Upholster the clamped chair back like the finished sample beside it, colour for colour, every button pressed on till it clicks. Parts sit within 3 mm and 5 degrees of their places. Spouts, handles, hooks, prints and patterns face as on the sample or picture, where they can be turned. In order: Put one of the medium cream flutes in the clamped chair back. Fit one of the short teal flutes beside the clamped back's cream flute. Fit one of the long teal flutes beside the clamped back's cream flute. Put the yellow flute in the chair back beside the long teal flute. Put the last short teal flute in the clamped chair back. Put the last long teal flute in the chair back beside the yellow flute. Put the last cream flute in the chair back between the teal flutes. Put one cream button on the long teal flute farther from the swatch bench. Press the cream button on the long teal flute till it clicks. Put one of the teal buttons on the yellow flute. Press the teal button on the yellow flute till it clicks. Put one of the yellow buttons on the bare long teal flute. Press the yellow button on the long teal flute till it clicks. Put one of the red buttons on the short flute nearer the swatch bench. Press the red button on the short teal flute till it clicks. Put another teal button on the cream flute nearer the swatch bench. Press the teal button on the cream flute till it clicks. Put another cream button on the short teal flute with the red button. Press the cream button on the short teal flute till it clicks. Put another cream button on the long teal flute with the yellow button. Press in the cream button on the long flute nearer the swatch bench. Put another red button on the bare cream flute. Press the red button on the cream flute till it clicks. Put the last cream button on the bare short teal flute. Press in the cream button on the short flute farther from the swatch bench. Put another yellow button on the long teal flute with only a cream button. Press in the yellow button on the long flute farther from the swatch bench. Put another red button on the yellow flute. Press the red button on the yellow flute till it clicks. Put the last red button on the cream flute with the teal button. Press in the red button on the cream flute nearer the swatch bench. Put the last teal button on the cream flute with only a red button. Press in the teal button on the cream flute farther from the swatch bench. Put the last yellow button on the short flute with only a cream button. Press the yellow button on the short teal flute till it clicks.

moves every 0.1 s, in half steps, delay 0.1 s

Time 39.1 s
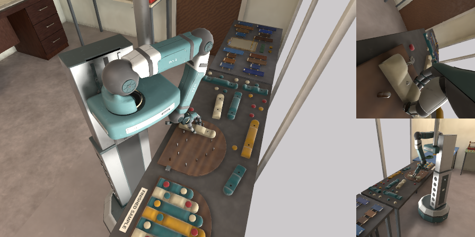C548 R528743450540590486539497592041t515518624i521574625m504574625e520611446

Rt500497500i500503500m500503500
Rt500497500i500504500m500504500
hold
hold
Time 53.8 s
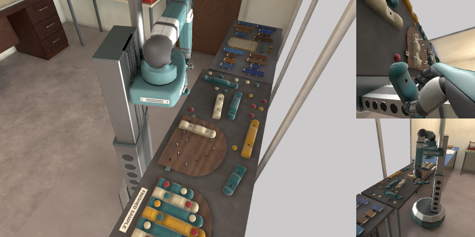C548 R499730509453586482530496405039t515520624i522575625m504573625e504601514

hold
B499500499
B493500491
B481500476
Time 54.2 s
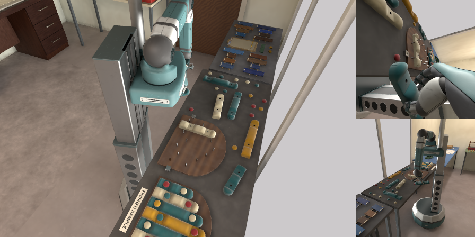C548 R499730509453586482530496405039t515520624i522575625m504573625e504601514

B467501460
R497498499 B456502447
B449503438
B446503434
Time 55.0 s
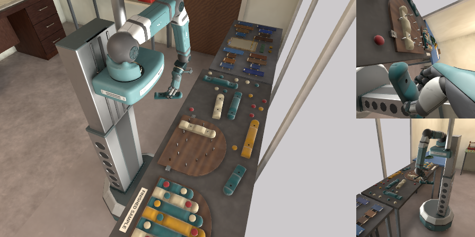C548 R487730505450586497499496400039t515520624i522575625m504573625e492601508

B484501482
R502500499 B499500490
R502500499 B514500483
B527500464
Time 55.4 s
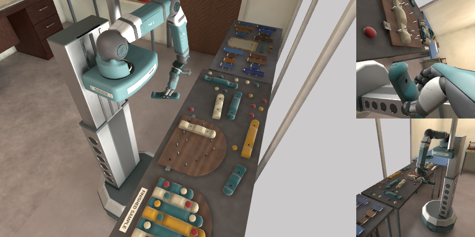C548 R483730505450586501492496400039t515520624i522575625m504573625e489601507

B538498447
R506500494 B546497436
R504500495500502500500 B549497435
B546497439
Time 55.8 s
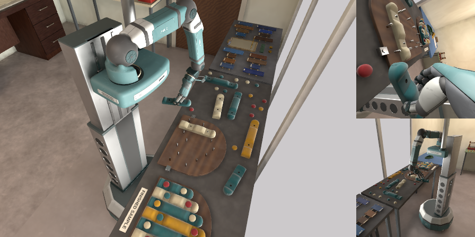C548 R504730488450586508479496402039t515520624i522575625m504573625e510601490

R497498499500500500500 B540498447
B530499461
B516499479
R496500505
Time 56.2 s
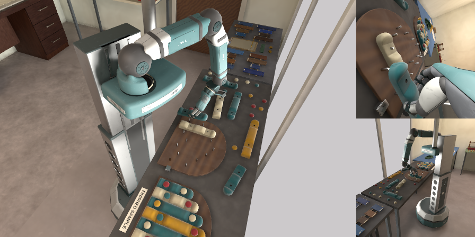C548 R525730465452586516463496407039t515520624i522575625m504573625e531601466

hold
hold
hold
hold
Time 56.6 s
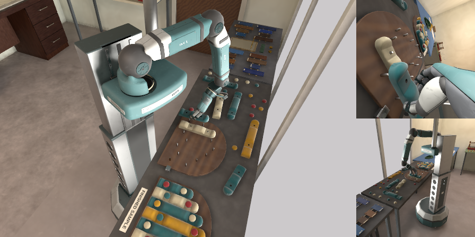C548 R525730464452587516462496408039t515520624i522575625m504573625e532601465

hold
hold
R510504494504500502500
R519508489506502503500
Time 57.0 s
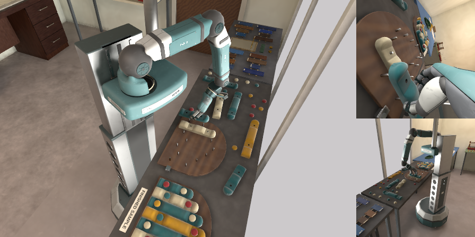C548 R525730464452586516462496407039t515520624i522575625m504573625e532601465

R521516488506502503500
R516522491505502501500
R507522496503500501500
R502516499
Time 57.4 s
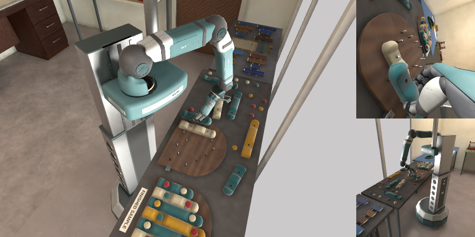C548 R529733462451585520461499408039t515520624i522575625m504573625e535605461

R500512500
R500512500t503518496i498487498m501495499
R499512498
R499510498
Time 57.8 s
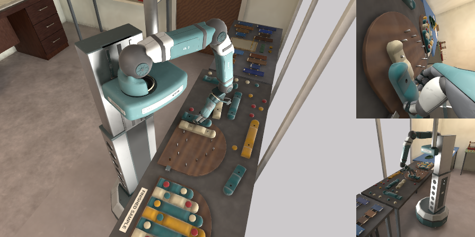C548 R529736462450584520461499408039t515520624i521575625m504573625e535608461

R500508500
hold
hold
Rt501509498i500493499m500497499
R499504498t500499500i500499500m500499500
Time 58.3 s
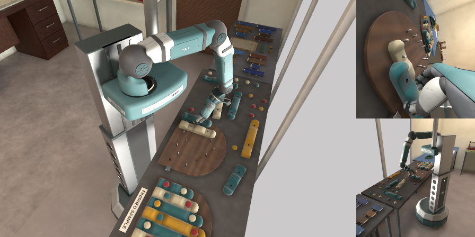C548 R530737462450584520461499408039t515520624i520575625m504573625e535609461

R499490498t500498500i500502500m500502500
R500474500502498499500t500496500i500504500m500504500
R506462510511490498500t500492500i500509500m500509500
R515458522522480499500i500506500
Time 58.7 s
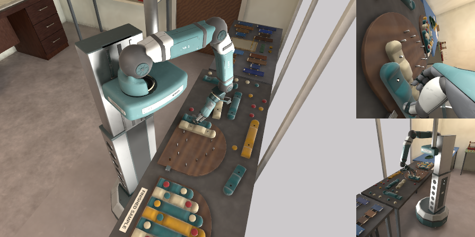C548 R530734462450584521463501407045t515517624i520578625m504576625e535606461

R523468535533470497500t500495500
R528482544541462495500i501500500
R530488548543456494500
R531490547541454495500
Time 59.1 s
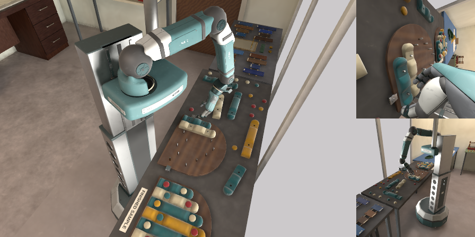C548 R535728471446579530487527405057t515511624i521583625m504582625e533597462

R533492546540452493500
R533494546538452490500
R531494547535452489500
R531494547532450488500
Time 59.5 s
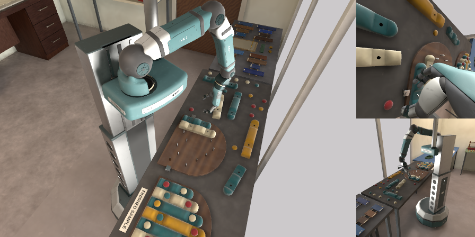C548 R541726481439573531522553418057t515511624i521583625m504583625e531592463

R533494546531448487500
R534494543530446485500
R534496543528446484500
R532496544525446483500
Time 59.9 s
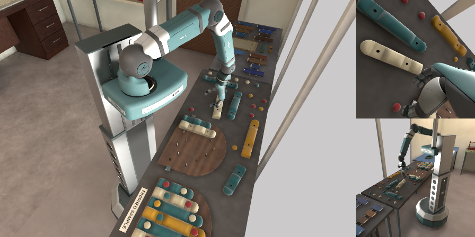C548 R548725491436573522556565448057t515511624i521583625m504583625e529590465

R532496544522446483500
R534496543520446479500
R536498542519446477500
R534498543517446477500
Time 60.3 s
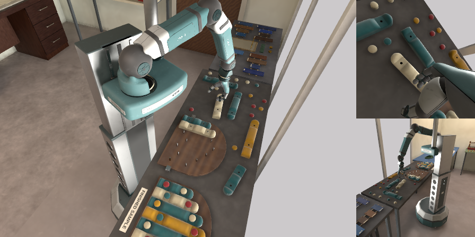C548 R556724500440579509578561487057t515511624i521583625m504583625e527590466

R534498543516446475500
R537498544515446473500
R538500543511446471500
R538502543508446470500
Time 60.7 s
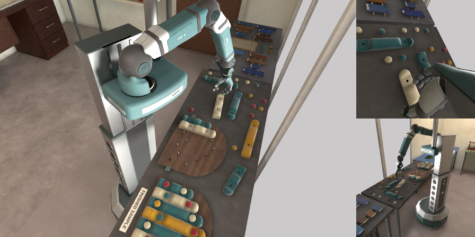C548 R564724509455589495585544527057t515511624i521583625m504583625e526591468

R537502544507448468500
R537502544506448467500
R538504543505448465500
R541506543501450462500
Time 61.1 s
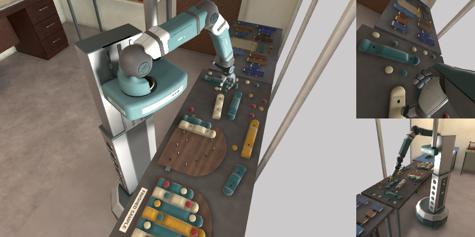C548 R574725518482597487575522562057t515511624i521583625m504583625e526595470

R541506543501452462500
R539508544499454459500
R539510544498454457500
R538512543496456456500
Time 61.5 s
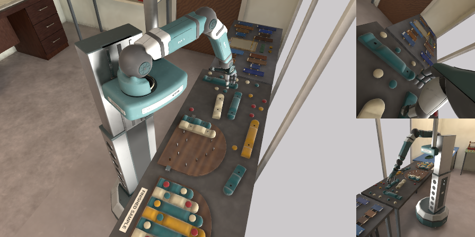C548 R584727528516598486551504586057t515511624i521583625m504583625e525602473

R537514541494460457500
R533514537494466462500
R524510526496476470500
R514506517498484480500
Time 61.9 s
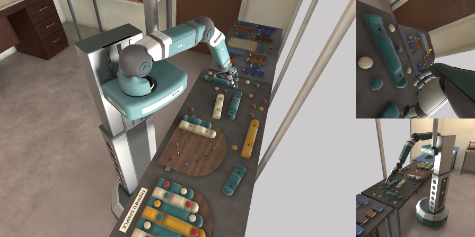C548 R594729537547588491526497597057t515511624i521583625m504583625e525612475

R505504509498492489500
hold
R500500500
hold
B499500499
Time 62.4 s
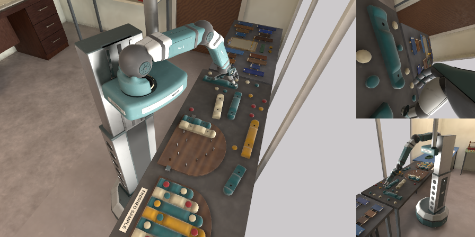C548 R595730538554584492520496598057t515511624i521583625m504583625e524616475

B493500497
B482500492
B469501483
B457502472
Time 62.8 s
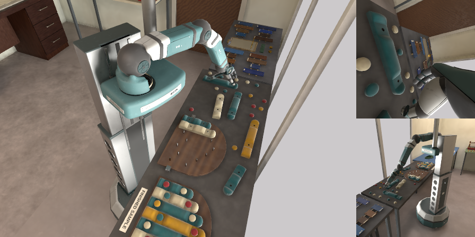C548 R591730542554584493520496598057t515511624i521583625m504583625e522616478

R499498498 B447502468
B441503467
B438503466
R500500500 B438504468
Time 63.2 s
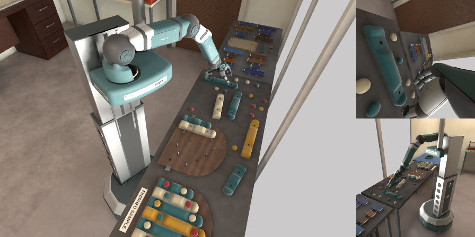C548 R584730548553584488528496596057t515511624i521583625m504583625e510616489

B440504471
B446503475
B454503481
B465503485
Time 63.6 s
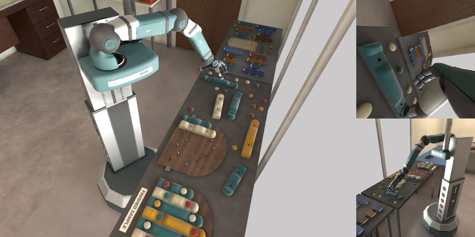C548 R576730556552584484535496594057t515511624i521583625m504583625e498616503

R502500499 B478502492
B491502500
hold
hold
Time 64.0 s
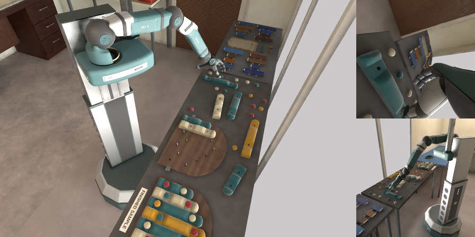C548 R574730559552584483537496593057t515511624i521583625m504583625e493616509

hold
hold
R500510500 B500500500
R500524500
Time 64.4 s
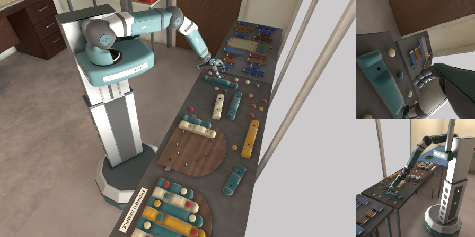C548 R574730559552584483537496593057t515511624i521583625m504583625e493616509

R500540500
R499548503
R499546503
R499536503
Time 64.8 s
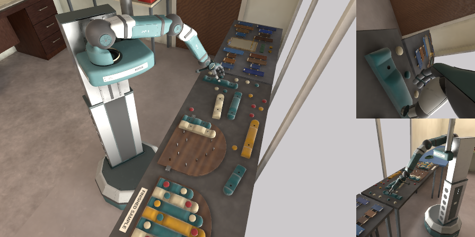C548 R574739559551584483537496593057t515511624i521583625m504583625e492625509

R500528500
R500522500500500500500t500507500i500494500m500494500
R498514501t500513500i500488500m500488500
Ri500488500m500488500
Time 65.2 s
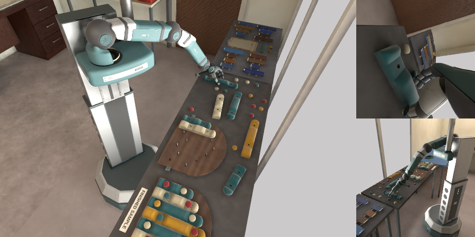C548 R574745559551584483537496593051t515514624i521580625m504579625e491633508

R500500500t500503500i500496500m500497500
R500502500t501505499i500497499m500502500
R500500500t502513498i499493498m500501499
Rt502517497i499490498m500497499
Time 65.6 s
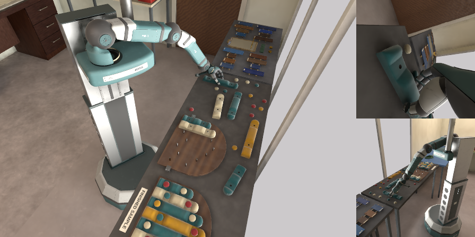C548 R574745559551584483537496593041t515518624i521575625m504574625e491634508

Ri499489498
Rt502518496i500485497m500494499
hold
hold
R499484498
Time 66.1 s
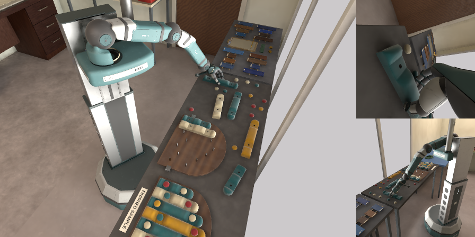C548 R574745559551584483537496593039t515520624i522575625m504573625e491634508

R499464498
R496438498
R486424492
R452442472
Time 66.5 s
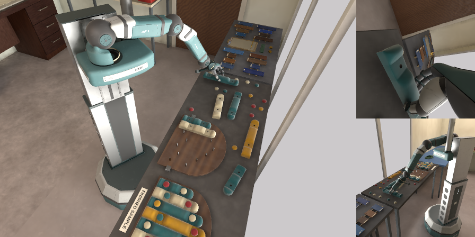C548 R573736559552584483537496593039t515520624i522575625m504573625e492625509

R415472452
R397490441500498500500
R394498439
R393502437498498501500
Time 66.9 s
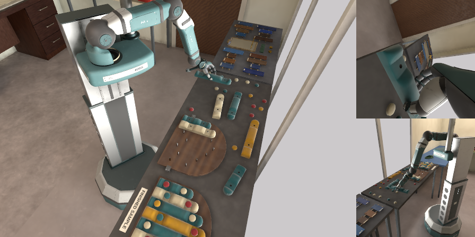C548 R555730549552584484536495593039t515520624i522575625m504573625e492605510

R394502436
R393502437498498501500
R394502439
R392502440498496501500
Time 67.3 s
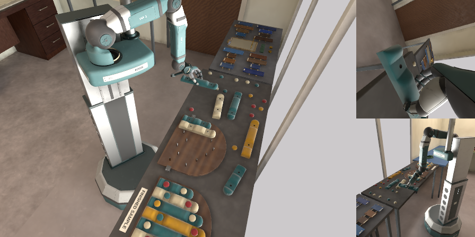C548 R532730536552584485534496594039t515520624i522575625m504573625e490597510

R394500443
R400500447500496500500
R413502453500496500500
R436502465
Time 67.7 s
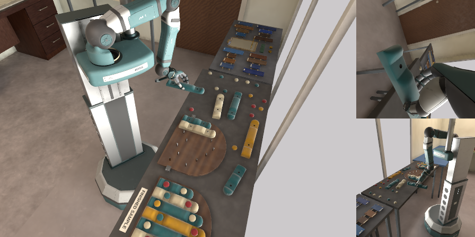C548 R509730524552584487532496595039t515520624i522575625m504573625e489597512

R460502479498498501500
R481500490
hold
R500500500500500500500
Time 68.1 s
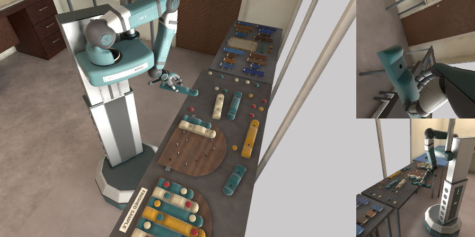C548 R502730520552584487530496595039t515520624i522575625m504573625e488599514

hold
B500500499
B502500493
B506500480
R501498497 B510500465
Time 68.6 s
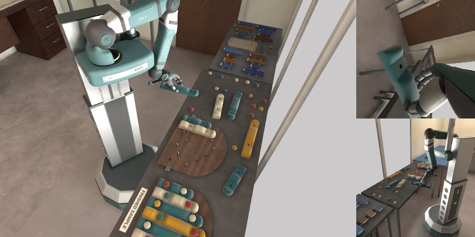C548 R503730519552584486531496595039t515520624i522575625m504573625e488599513

B513499451
R501500497 B516499440
R501500497 B518499433
B519499429
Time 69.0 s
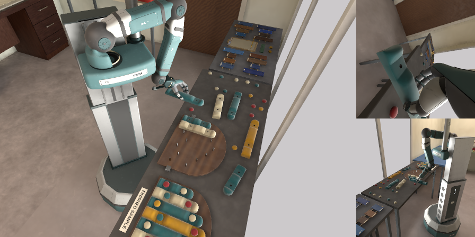C548 R512730499549584478545496589039t515520624i522575625m504573625e496599498

B520498426
B521498426
B519499431
B517499439
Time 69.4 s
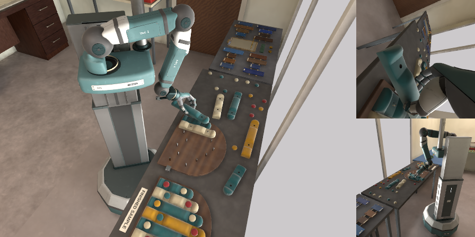C548 R519730469543584468564496577039t515520624i522575625m504573625e503599471

B514499448
B511499460
B508499474
R499500503 B504500489
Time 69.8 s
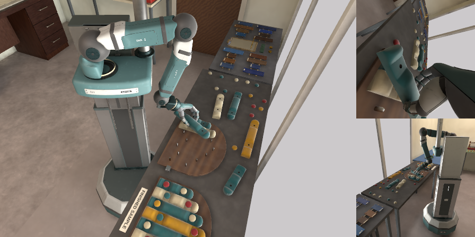C548 R520730449538584462574496567039t515520624i522575625m504572625e504599452

B506500504
B514500520
B526501535
R500498496 B538501549
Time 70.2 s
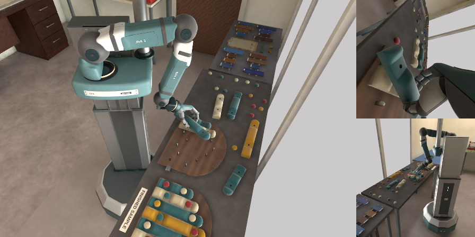C548 R520730448539584463573496569039t515520624i522575625m504572625e505600448

R500498500 B547502559
B553503567
B556503571
B556503571
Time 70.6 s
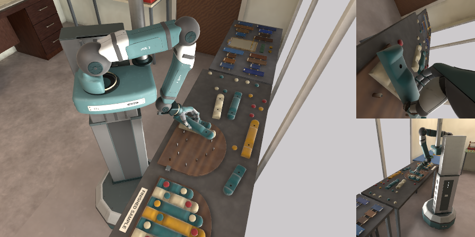C548 R522730445545584471559496581039t515520624i522575625m504572625e507599444

R500500500 B554503569
B549503563
B541502552
B531502539
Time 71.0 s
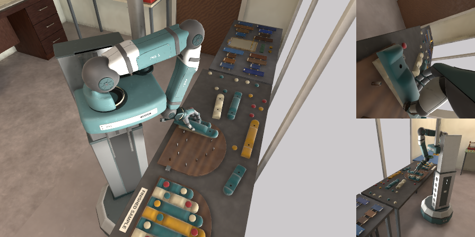C548 R525730443550584481541496591039t515520624i522575625m504572625e510599439

R500500500 B520501525
hold
hold
hold
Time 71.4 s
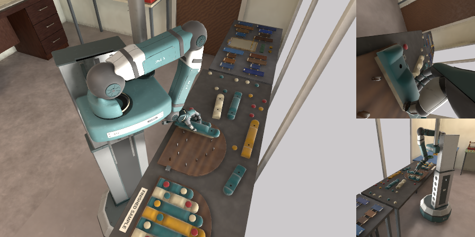C548 R526730443551584484536496593039t515520624i522575625m504572625e512599437

hold
hold
R502502487499502498500
R503506477496502498500
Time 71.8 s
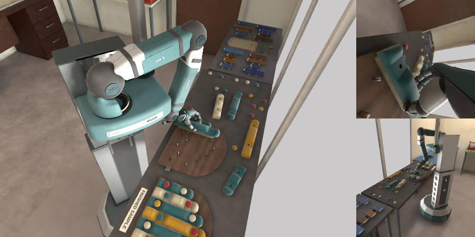C548 R526730442551584484536496593039t515520624i522575625m504573625e512599437

R505514472495504499500
R505522472
R503520482497502499500
R501516495
